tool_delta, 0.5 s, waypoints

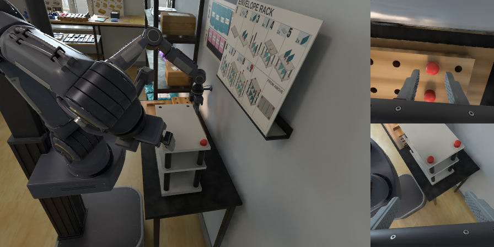R -61 327 374, 16 81 56, 96 0 -28, 110. L 119 687 1074, 0 100 0, 21 0 -98, 42. Base. Camera 772, 5 59 81, 100 -9 0

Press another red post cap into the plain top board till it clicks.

R500500500 L499500534500501500500 B500500500
